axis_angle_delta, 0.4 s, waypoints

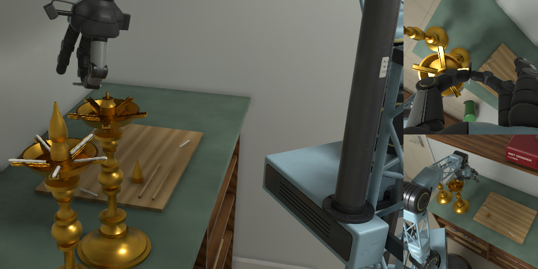R 364 549 363, 1 21 -98, 100 -2 1, 0, tips 0 -14 158, 30 101 173, 0 8 160, -30 100 174. Base. Camera -689 796 756, 81 -39 -43, -42 -91 3

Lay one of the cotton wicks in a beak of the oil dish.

position: -6.0 3.0 -0.3; rotation: 0.84 0.17 -0.51 2.1; thumb: 0.0 0.3 -0.2; index: 0.0 0.0 0.0; middle: 0.0 -0.6 -0.3; ring: 0.0 0.0 0.0
base: 0.0 0.0 0.0
